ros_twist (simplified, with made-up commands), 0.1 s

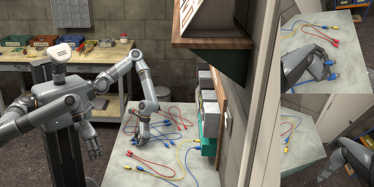R 503 -50 201, 0 0 -100, 100 0 0, 96, tips 17 -13 122, 29 106 123, 6 107 125, -18 107 121. L 371 274 2, -31 -32 -89, -94 22 25, 1, tips 17 -33 106, 25 -58 108, 6 -44 67, -13 -41 58. Base. Camera 1508 -472 1002, -74 51 -45, 58 82 -3

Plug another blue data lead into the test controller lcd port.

right_twist: {linear: {x: 0.000, y: 0.000, z: 0.000}, angular: {x: 0.00, y: 0.00, z: 0.00}}
right_gripper: {position: 0.096}
right_thumb: {thumb_x: 0.000, thumb_y: 0.000, thumb_z: 0.000}
right_index: {index_x: 0.000, index_y: 0.000, index_z: 0.000}
right_middle: {middle_x: 0.000, middle_y: 0.000, middle_z: 0.000}
right_ring: {ring_x: 0.000, ring_y: 0.000, ring_z: 0.000}
left_twist: {linear: {x: 0.000, y: 0.000, z: 0.000}, angular: {x: 0.00, y: 0.00, z: 0.00}}
left_gripper: {position: 0.000}
left_thumb: {thumb_x: 0.000, thumb_y: 0.000, thumb_z: 0.000}
left_index: {index_x: 0.000, index_y: 0.000, index_z: 0.000}
left_middle: {middle_x: 0.000, middle_y: 0.000, middle_z: -0.014}
left_ring: {ring_x: 0.000, ring_y: 0.000, ring_z: 0.000}
cmd_vel: {linear: {x: 0.000, y: 0.000}, angular: {z: 0.00}}
